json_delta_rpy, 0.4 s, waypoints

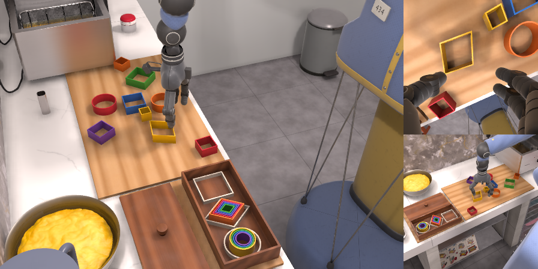R 699 -234 93, -2 -2 -100, -63 -78 3, 82, tips 0 -53 176, 15 51 178, -15 51 178. Base. Camera 1139 752 958, -35 -66 -67, -88 47 0

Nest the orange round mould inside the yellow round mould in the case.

{"arm": {"position": {"x": -11.5, "y": -126.9, "z": -15.9}, "rotation": {"roll": 0.2, "pitch": 0.5, "yaw": 1.9}, "thumb": {"thumb_x": 0.0, "thumb_y": -0.5, "thumb_z": 0.0}, "index": {"index_x": 0.0, "index_y": 0.4, "index_z": 0.0}, "middle": {"middle_x": 0.0, "middle_y": 0.1, "middle_z": 0.0}}}
